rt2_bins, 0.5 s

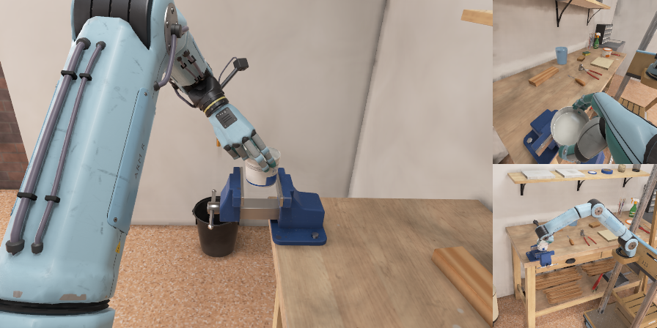R 818 -287 1074, 18 -51 -84, -95 -33 0, 72, tips 16 5 124, 24 93 125, 6 91 125, -10 43 56, -22 42 51. Camera 89 -224 1434, 88 -4 -46, -3 -100 4

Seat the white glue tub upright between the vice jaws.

0 128 128 96 128 128 128 101 128 128 128 128 128 128 128 128 128 128 128 128 128 128 128
